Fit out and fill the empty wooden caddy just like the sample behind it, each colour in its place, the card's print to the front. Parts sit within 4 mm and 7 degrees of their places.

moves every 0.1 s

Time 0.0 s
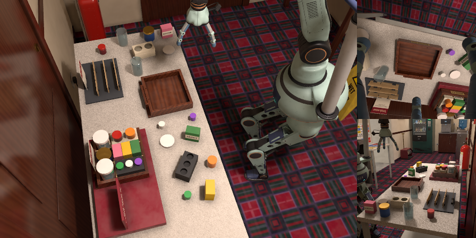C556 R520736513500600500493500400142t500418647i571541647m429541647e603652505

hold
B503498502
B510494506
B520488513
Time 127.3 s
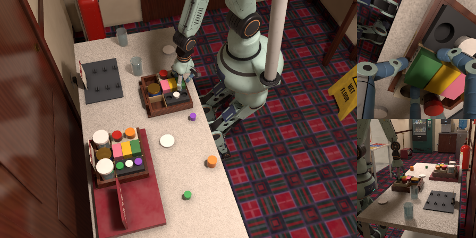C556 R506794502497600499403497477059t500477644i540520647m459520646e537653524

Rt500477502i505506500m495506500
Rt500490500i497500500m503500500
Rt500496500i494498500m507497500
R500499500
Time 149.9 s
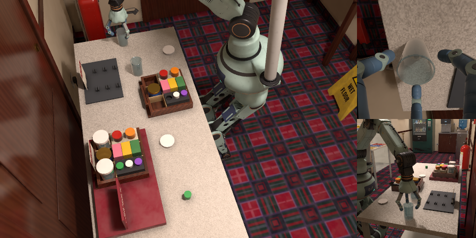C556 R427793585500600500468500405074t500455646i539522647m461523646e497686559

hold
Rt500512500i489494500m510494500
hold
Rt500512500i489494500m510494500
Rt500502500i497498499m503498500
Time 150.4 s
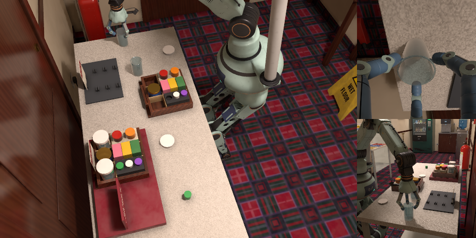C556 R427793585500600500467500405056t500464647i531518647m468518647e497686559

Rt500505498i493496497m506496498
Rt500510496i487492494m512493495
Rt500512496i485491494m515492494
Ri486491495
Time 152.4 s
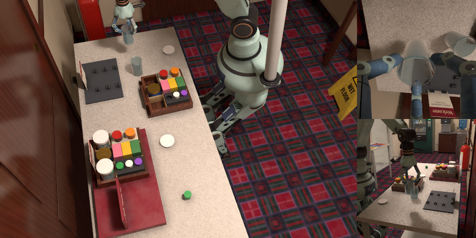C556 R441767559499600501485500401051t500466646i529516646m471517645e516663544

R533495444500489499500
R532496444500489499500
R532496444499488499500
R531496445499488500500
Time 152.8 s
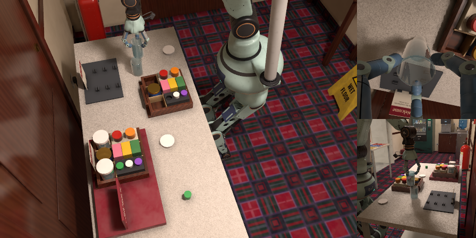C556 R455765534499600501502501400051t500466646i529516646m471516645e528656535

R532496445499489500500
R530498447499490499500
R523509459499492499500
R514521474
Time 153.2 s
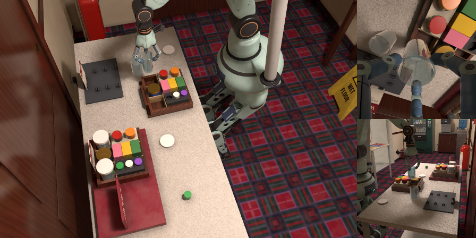C556 R467766512499600501517501402051t500466646i529516646m471517645e535653530

R506521489500499500500
R502514497500499500500
R500506500
hold
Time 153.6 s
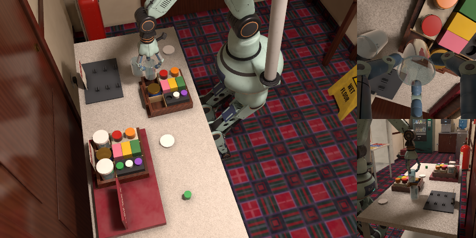C556 R469773509499600501519501402051t500466646i529516646m471517645e532654529

R500500500
Ri487492496m512492496
hold
R500501499
R500503498499500500500
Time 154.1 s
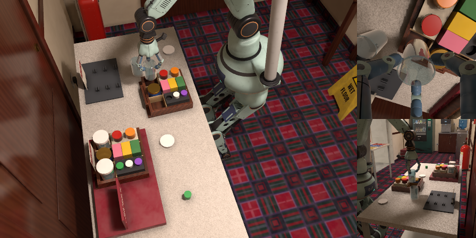C556 R469773509499600501519501402051t500466646i529516646m471516646e532654528

R500511499
R500518500
R500517500
R500513500
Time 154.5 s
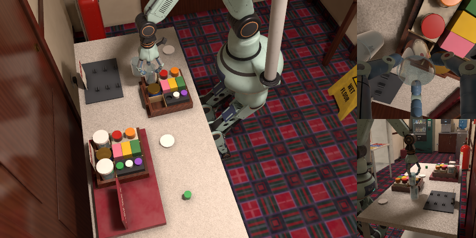C556 R468779509499600500519500402051t500466646i529516646m471516646e528656527

R500513500
R500515500
R500515500
R500514500
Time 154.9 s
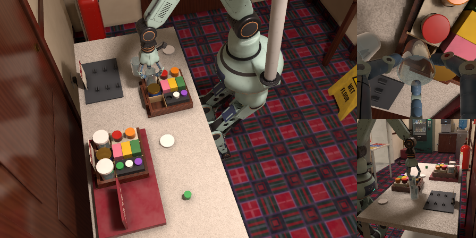C556 R468786509499600500519500402051t500466646i529516646m471516646e524659526

R500511500
R500508500
R500506500
R500504500
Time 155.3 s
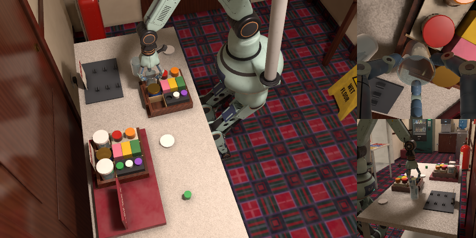C556 R468790509499600500519500402051t500466646i529516646m471516646e522660525

R500502500
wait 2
Rt500506498i493495498m506496498
Rt500501500i500500501m501500500
Rt500498500i502501500m498501500
Rt500496500i504502500m497502500
Rt500491500i508505499m492504500
Rt500491500i508505500m492505500
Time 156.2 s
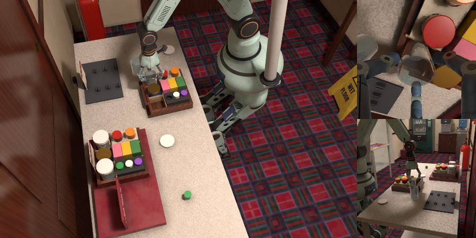C556 R469790509499600500519500402060t500461646i533518646m467518646e522661525

Rt500494500
Rm497502501
R500496500
R500489500
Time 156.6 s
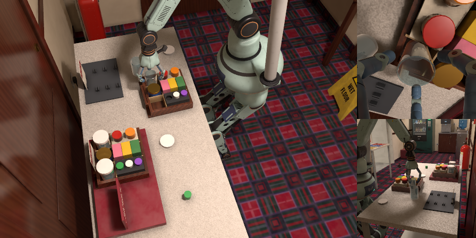C556 R469790509499600500519500402073t500455646i539522646m461522646e522660525

R502480507500501500500
R506472519500502500500t500500501
R510479534500506500500
R514498548500511499500
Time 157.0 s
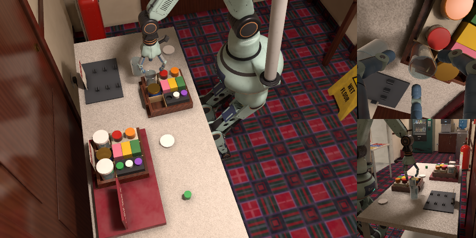C556 R471780517498600500514500401073t500455647i539522646m461522647e530655530

R516513556500514499500
R517519559501516499500
R518519559501516499500
R518519559501516499500
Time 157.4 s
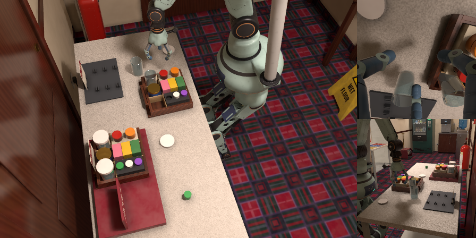C556 R479787541500600499492499400073t500455647i539522646m461522647e530654538

R517519559501516500500
R517519558501515500500
R515520549501512499500
R511522536501508499500
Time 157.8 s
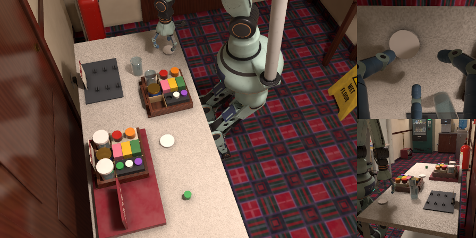C556 R487795565500600499470499404073t500455647i539522646m461522647e525657547

R506521522502504500500
R503517509
R501510501
hold
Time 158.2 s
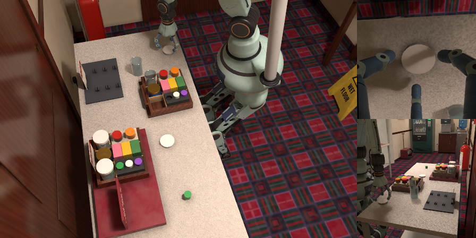C556 R489802571500600500467500406073t500455647i539522646m461522647e520661552

hold
hold
R500506499t500498500i502502501m498501500
R500511497
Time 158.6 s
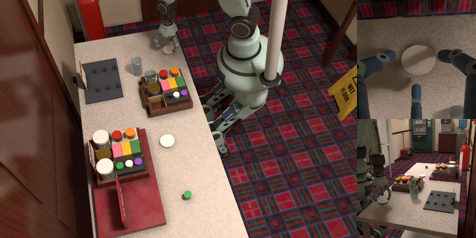C556 R489803571500600501467501406073t500455647i539522646m461522647e519662552

R499513497i502501500
R500514499499500500500m499501500
R500511500
R500506500
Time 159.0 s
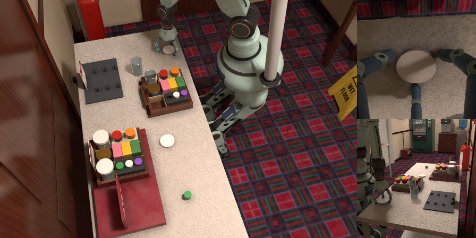C556 R489809570500600500467500406077t500454647i541523647m460523647e515665553

R500502500
R500501500
hold
hold
Rt500512500i490494500m510494500
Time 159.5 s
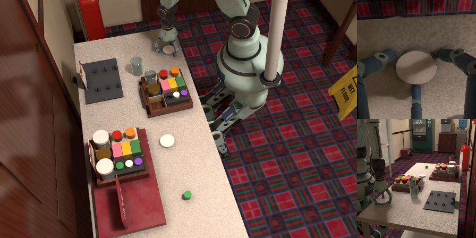C556 R489809570500600500467500406077t500454647i541523646m460523647e514666553

hold
R500495500i489494500m510494500
R500485500t500504499i495498499m505497499
R500478500t500506498i492496498m508496498
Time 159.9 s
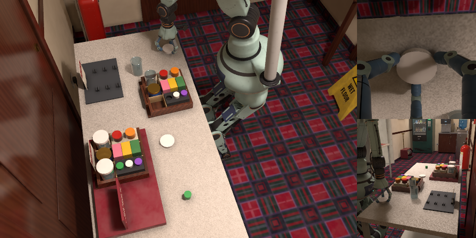C556 R488805570500600500467500406059t500464647i533519647m467518647e517664552

R500478500t500509497i488494496m512494496
R500484500i489494497
R500493500t500506498i489494497
Rm511496497
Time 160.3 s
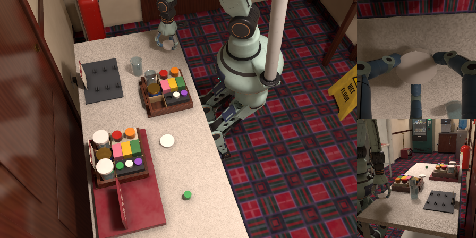C556 R488800570500600500467500406056t500466646i532518646m468517646e522660550

hold
hold
R498493495
R496485487500499500500
R491481471501495499500
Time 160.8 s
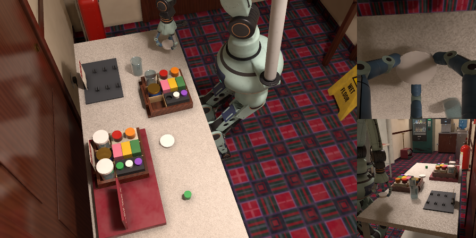C556 R488797567500600500468500405056t500466646i532518646m469517646e525658548

R486481456502491498500
R483481448502488497500m510497498
R483481447501487497500
R483481447501486497500
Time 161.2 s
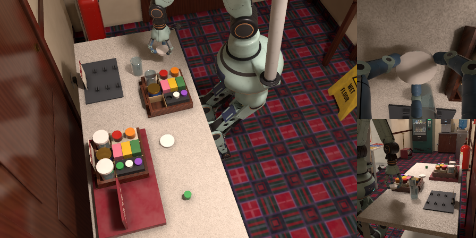C556 R481788547504600504483504401056t500466646i532518646m469518646e529655539

R483481446501485496500
R484481447501486496500
R483481446500486496500
R483482448500486496500
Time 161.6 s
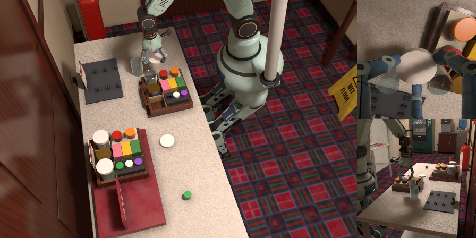C556 R473780524508599507505507400056t500466646i532518646m469518646e528656531

R484486451500487496500
R489502465500492497500
R494517480499496498500
R498518492499498499500
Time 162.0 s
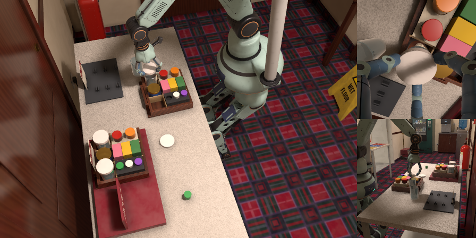C556 R468780508512599510519507402056t500465646i532518646m469519646e522661524

R499512498
R500506500
hold
hold
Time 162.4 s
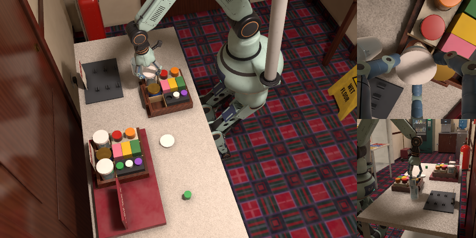C556 R467783508512599509520507402056t500465646i532519646m470519646e520662523

hold
R500504500
R500508501500500499500
R501507502
R502503503499500500500
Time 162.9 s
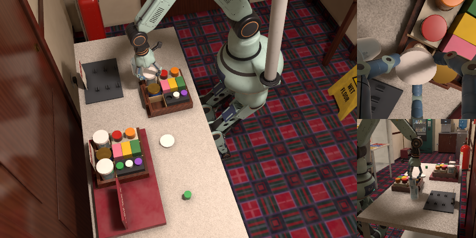C556 R468785508513599509520506402055t500465646i532519646m470519646e519663523

R502502502497500502500
R502503501495500505500
R501505501494500507500
R501505501494500506500
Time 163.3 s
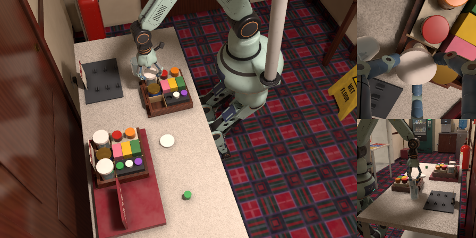C556 R468787509506600503520501402055t500465646i532519646m470519646e521661525

R501504500496500504500
R500503500t500506499m508494498
R500502500
hold
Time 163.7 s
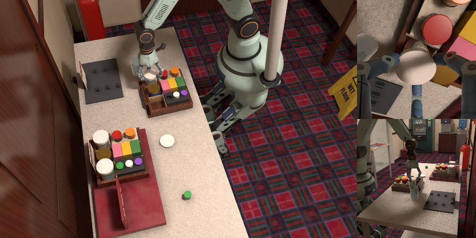C556 R468788509502600499520499402055t500465646i532519646m470518646e522661526

hold
Rt500506499i493495498m506497499
Rt500502500i498498500m502499500
Rt500499500i501501500m499501500
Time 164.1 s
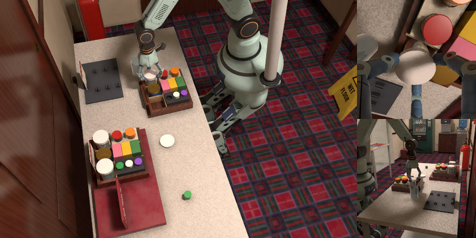C556 R468788509502600499520499402056t500464647i531518646m469518646e521661526

Rt500497500i503502500m497502500
Rt500495500i504503500m496503500
Rt500489500i509505500m491505500
Rt500492500i507504500
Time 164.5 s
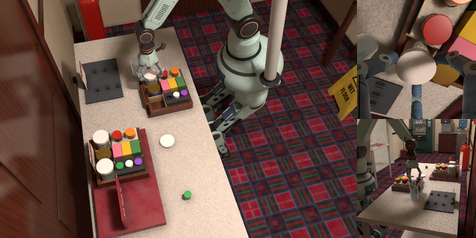C556 R468788509502600499520499402067t500458647i536521646m465521646e521661526

Ri505502500
hold
hold
R500499500
R500493500
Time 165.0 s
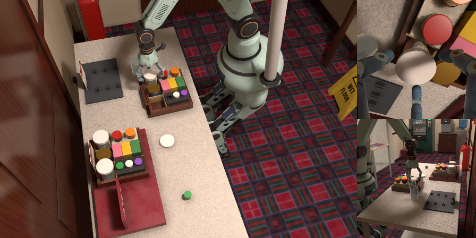C556 R468788509502600499520499402077t500453647i540523646m460524646e522661526

R501485497
R508480483500499500500
R515479467500497500500
R522483453500491500500
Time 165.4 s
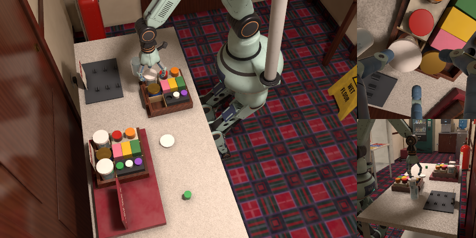C556 R470781504502600499521499402077t500453647i540523646m459524646e528657525

R525489446500485500500
R526493444500482500500
R526493443499479500500
R527493443499478499500
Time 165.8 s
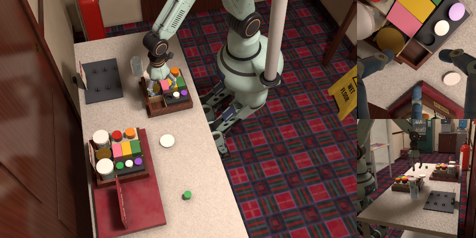C556 R480777480501600501542500409077t500453647i540523646m459524646e532657517

R527493443499477500500
R526493444499478500500
R526492443499478500500
R526493444499478500500
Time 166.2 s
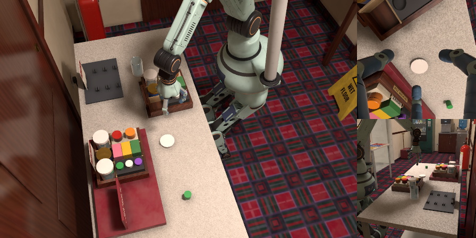C556 R493773452501600501573500432077t500453647i540523646m459524646e534659507

R527493443499477499500
R526493444499477499500
R526493444499478500500
R526493444499478500500
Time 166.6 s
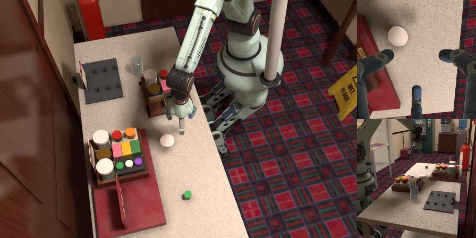C556 R504769427501600501592500460077t500453647i540523646m459524646e537664494

R526493444499478500500
R526494444499478500500
R526493444499478500500
R526493444499479500500
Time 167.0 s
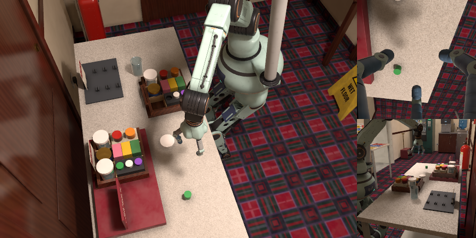C556 R514766402500600501600500493077t500453647i540523646m459524646e540674479

R526493445499480500500
R524494448499485500500
R521495454499491500500
R515497466499495500500
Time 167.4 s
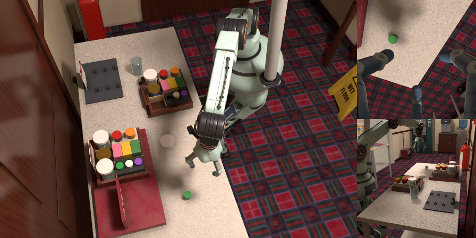C556 R523763382500600501599500515077t500453647i540523646m459524646e546692462

R509498480
R504499491
hold
R499500500
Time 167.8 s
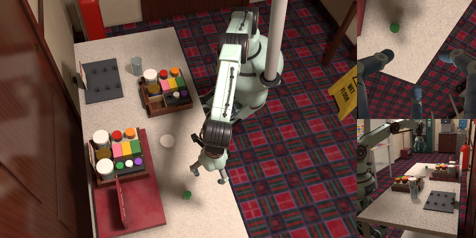C556 R527763374500600501598500518077t500453647i540523646m459524646e547699458

hold
hold
hold
B504500500
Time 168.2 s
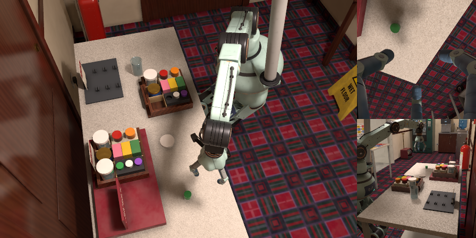C556 R527762374500600500598500518077t500453647i540523646m459524646e547699458

B516500501
B532500502
B543500503
B542500503
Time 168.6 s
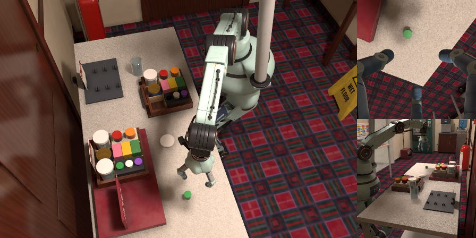C556 R513763370500600500598500518077t500453647i540523646m459524646e536699455

B531500502
B515500501
hold
hold
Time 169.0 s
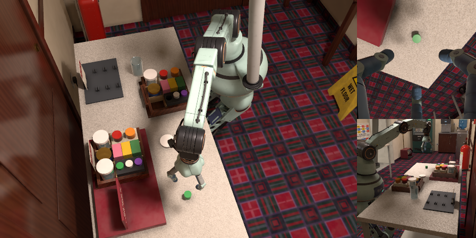C556 R509763369500600500598500519077t500453647i540523646m459524646e528699453

hold
hold
hold
hold
